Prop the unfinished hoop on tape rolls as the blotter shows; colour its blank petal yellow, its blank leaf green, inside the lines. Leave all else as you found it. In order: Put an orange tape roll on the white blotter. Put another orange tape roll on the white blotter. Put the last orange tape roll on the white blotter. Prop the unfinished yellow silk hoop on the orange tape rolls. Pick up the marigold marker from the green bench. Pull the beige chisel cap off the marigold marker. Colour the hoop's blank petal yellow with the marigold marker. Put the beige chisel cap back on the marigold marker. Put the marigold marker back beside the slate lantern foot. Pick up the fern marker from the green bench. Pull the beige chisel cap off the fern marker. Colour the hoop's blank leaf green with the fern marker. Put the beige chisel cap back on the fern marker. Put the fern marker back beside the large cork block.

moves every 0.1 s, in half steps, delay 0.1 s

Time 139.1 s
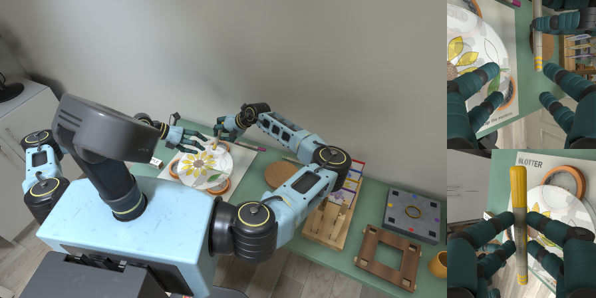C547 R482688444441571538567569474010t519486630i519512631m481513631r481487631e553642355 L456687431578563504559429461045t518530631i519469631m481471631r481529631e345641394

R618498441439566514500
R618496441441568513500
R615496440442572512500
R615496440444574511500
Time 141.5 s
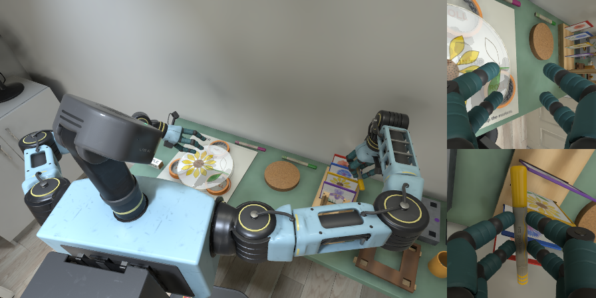C547 R596692389493600506403492523010t519486630i519512631m481513631r481487631e568633316 L455687431578563504559429461045t518530631i519469631m481471631r481529631e345641394

R580548459487562489500
R546566476493538492500
R519582489
R504590495
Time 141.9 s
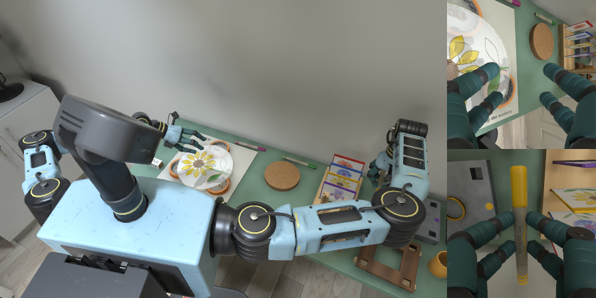C547 R608700383499600501416499554010t519486630i519512631m481513631r481487631e568634319 L455687431578563504559429461045t518530631i519469631m481471631r481529631e345641394

R499592498
R497592499
R499586498
R498576497
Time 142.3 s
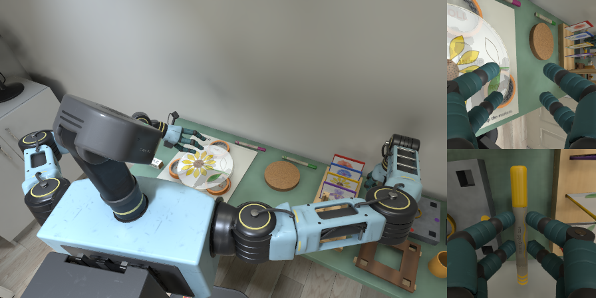C547 R609715383499600500416499555010t519486630i519512631m481513631r481487631e567638323 L455687431578563504559429461045t518530631i519469631m481471631r481529631e345641394

R496560497
R497546499
R497536499
R497530499
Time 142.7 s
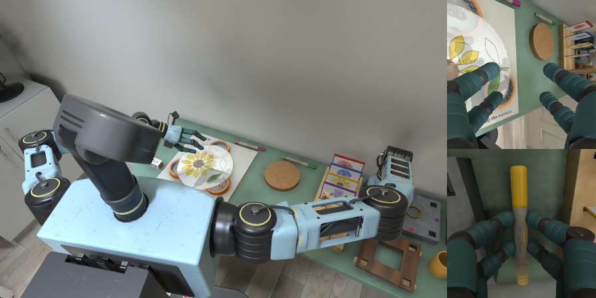C547 R609725383500600501416499555010t519486630i519512631m481513631r481487631e566641326 L455687431578563504559429461045t518530631i519469631m481471631r481529631e345641394

R497520499
hold
hold
hold
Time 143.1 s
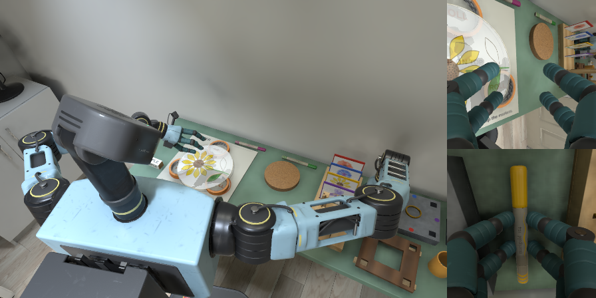C547 R609728383500600501416500555010t519486630i519512631m481513631r481487631e566642327 L455687431578563504559429461045t518530631i519469631m481471631r481529631e345641394

hold
hold
R500500500
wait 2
L499498498
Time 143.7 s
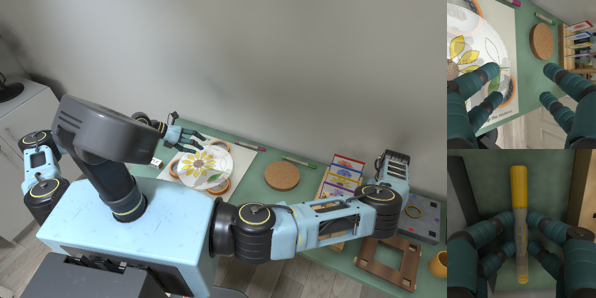C547 R609728383500600500416500555010t519486630i519512631m481513631r481487631e566642327 L455687431578563503559429461045t518530631i519469631m481471631r481529631e345641394

R499498498
hold
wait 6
Rt500507497i500489495m500488495r500513494
Rt500503499i500496498m500496498r500505498
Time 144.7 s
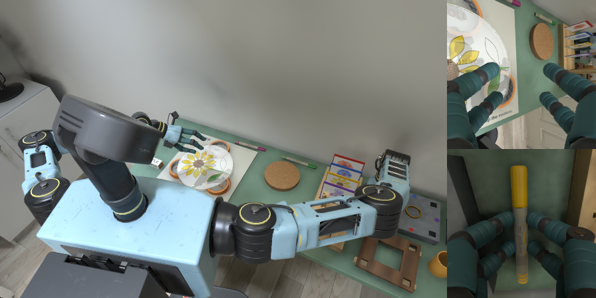C547 R609728383500600500416499555010t519486630i519512631m481513631r481487631e566642327 L455687431578563503559429461045t518530631i519469631m481471631r481529631e345641394

Rt500499500i500501500m500501500r500499500
Rt500497500i500503500m500503500r500497500
R497498499500500500500t500497500r500497500
hold
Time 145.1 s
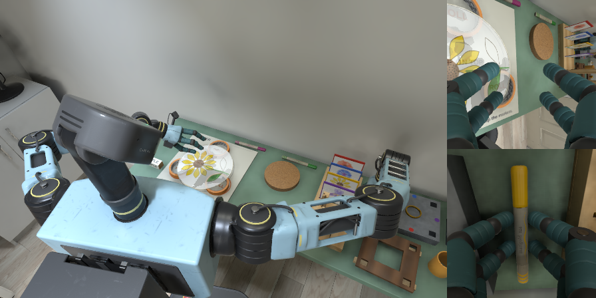C547 R609728383500600501416499555015t519484630i519515631m481516631r481485631e566642327 L455687431578563503559429461045t518530631i519469631m481471631r481529631e345641394

Rt500500501m500501500r500498500
Rt500501500
R496496497r500498500
R498476497r500499500
R498450497i500502500m500502500r500499500
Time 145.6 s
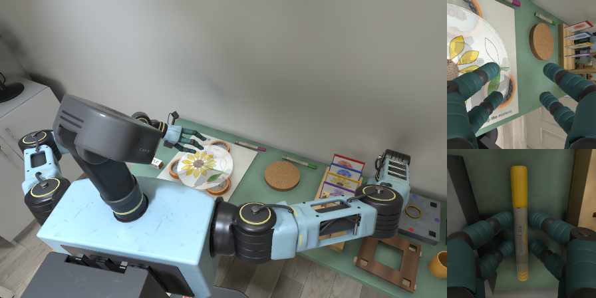C547 R609727383500600500416499555015t519484630i519515631m481516631r481483631e566642327 L455687431578563503559429461045t518530631i519469631m481471631r481529631e345641394

R498412497t500499500r500499500
R496382497t500498501i500502500m500501500
R496362497
R496356500
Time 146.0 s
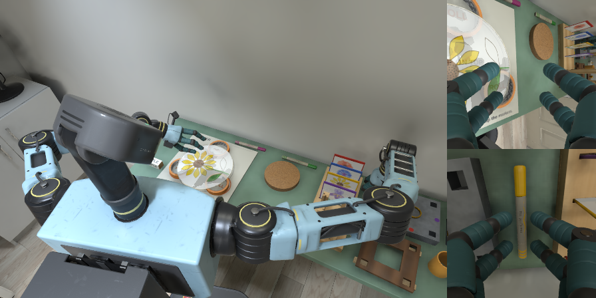C547 R609711383500600501416499555019t519482631i519517631m481518631r481482631e568637321 L455687431578563503559429461045t518530631i519469631m481471631r481529631e345641394

R480368513500500500500
R459388532502498499500
R429426558503498498500
R408460577507498496500
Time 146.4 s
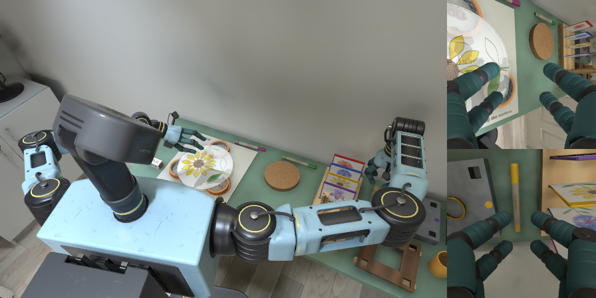C547 R604693387500600502416499554019t519482631i519518631m481518631r481482631e568633318 L455687431578563503559429461045t518530631i519469631m481471631r481529631e345641394

R394486589507498496500
R387496593507498496500
R386500596507496496500
R385502597509496495500e491498562
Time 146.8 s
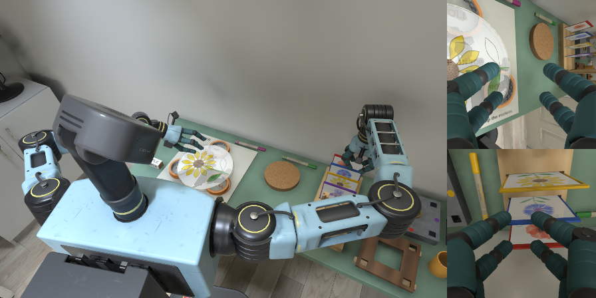C547 R587691402503600505416500554019t519482631i519518631m481518631r481482631e567633324 L455687431578563503559429461045t518530631i519469631m481471631r481529631e345641394

R385510594509496495500e485500568
R391520591509498495500e482502570
R401548581507498496500e478512572
R410576573508498498500
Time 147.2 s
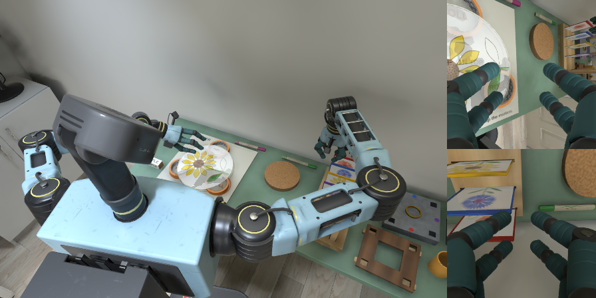C547 R570694417506599509415500552020t519482631i519518631m481518631r481482631e565633335 L455687431578563504559429461045t518530631i519469631m481471631r481529631e345641394

R420598566506498499500
R425606563506498499500
R436598557505498497500
R448582550505498497500
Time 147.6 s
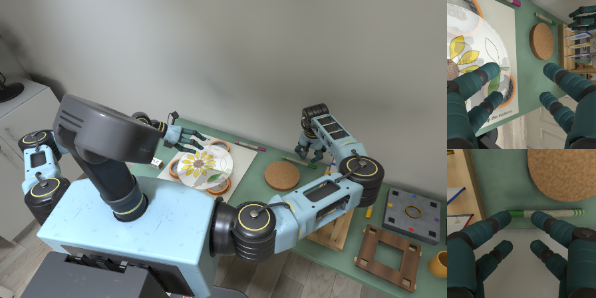C547 R558710428507599512414500551020t519482631i519518631m481518631r481482631e560639346 L455687431578563504559429461045t518530631i519469631m481471631r481529631e345641394

R467554535
hold
hold
R499502498
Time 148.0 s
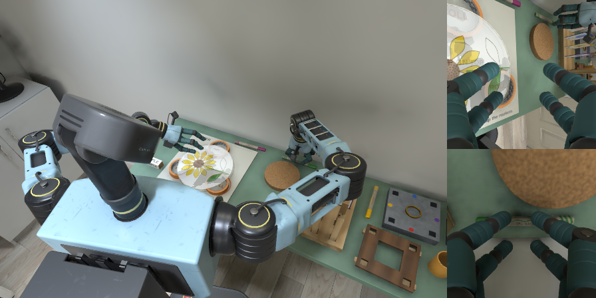C547 R554717432508599513414500551020t519482631i519518631m481518631r481482631e556642351 L455687431578563503559429461045t518530631i519469631m481471631r481529631e345641394

hold
hold
R509506500
R516514500
R518522504
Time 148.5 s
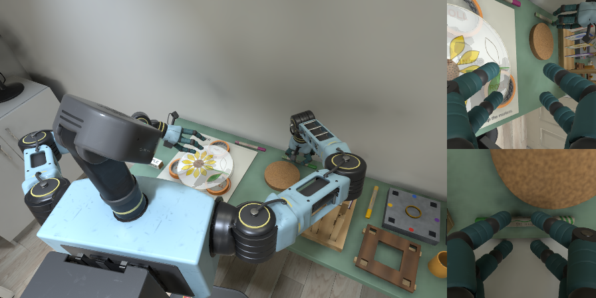C547 R554718432508599514414500551020t519482631i519518631m481518631r481482631e556642351 L455687431578563503559429461045t518530631i519469631m481471631r481529631e345641394

R516526507
R508532507
R502534503
R500532500
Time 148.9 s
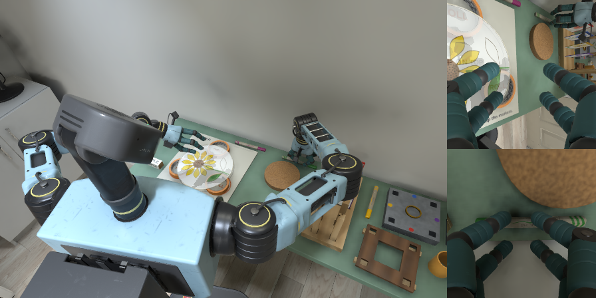C547 R557723434508599513414500551020t519482631i519518631m481518631r481482631e554645353 L455687431578563503559429461045t518530631i519469631m481471631r481529631e345641394

R499526498
hold
hold
hold
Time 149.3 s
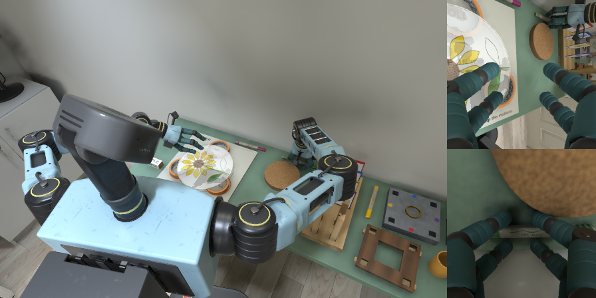C547 R557727434508599513414500551020t519482631i519518631m481518631r481482631e553646354 L455687431578563503559429461045t518530631i519469631m481471631r481529631e345641394

R499500498
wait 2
R497498495
R495498491
R492498486
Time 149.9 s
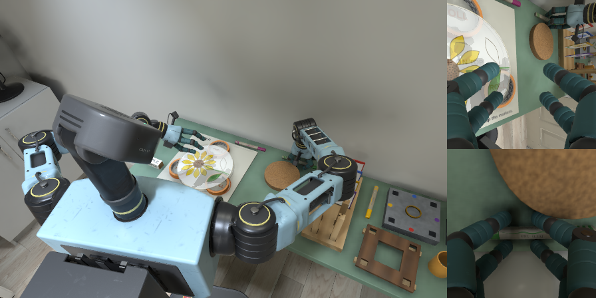C547 R556727434508599514414500551019t519482631i519518631m481518631r481482631e554646353 L455687431578563503559429461045t518530631i519469631m481471631r481529631e345641394

R490498483t499500500
R487498480i500501500
R487498480
R489498481
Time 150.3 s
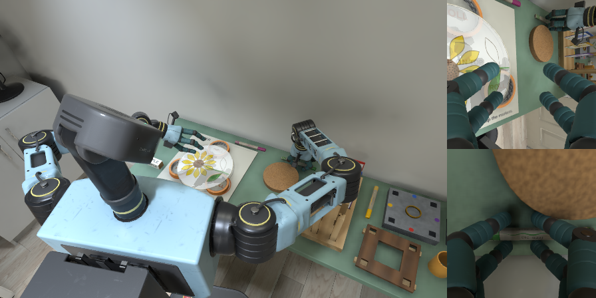C547 R555727431508599514414500551020t518482631i519518631m481518631r481482631e555646351 L455687431578563503559429461045t518530631i519469631m481471631r481529631e345641394

R489498481502500499500t501500500
R490498483507500496500
R491496484514500492500
R494496490514500492500
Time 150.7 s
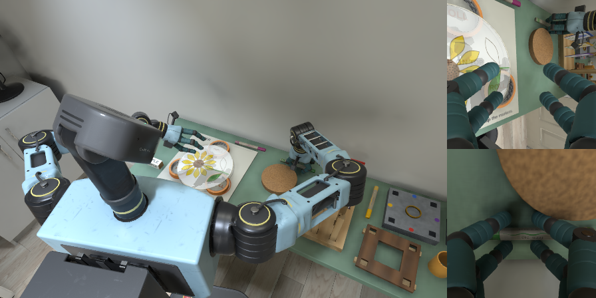C547 R554727429510598517414500551020t519482631i519518631m481518631r481482631e558645348 L455687431578563503559429461045t518530631i519469631m481471631r481529631e345641394

R496496493
R498490497
R497480499498498501500i500500501
R498466501494490501500
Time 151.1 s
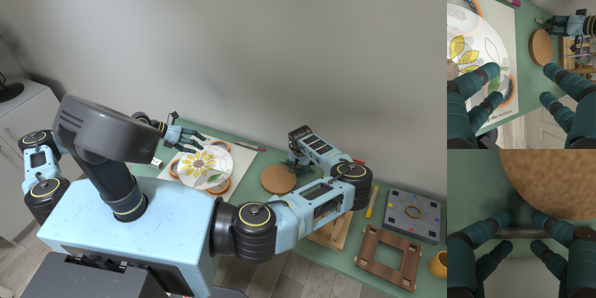C547 R553726428512597520414500551020t519482631i519518631m481518631r481482631e559644346 L455687431578563503559429461045t518530631i519469631m481471631r481529631e345641394

R499458498488478502500
R498464497484456500500i500500499
R498476497482434496500i500500499
R496488497483416494500e491492517
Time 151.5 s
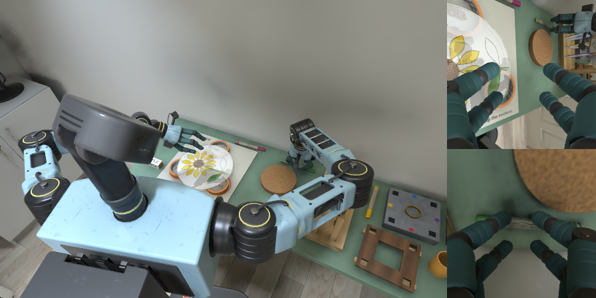C547 R553720428508599515406503533020t519482631i519518631m481518631r481482631e559643347 L455687431578563503559429461045t518530631i519469631m481471631r481529631e345641394

R498494497484408493500e491492521
R497496495485404494500
R497494495486404496500
R497494495486404499500
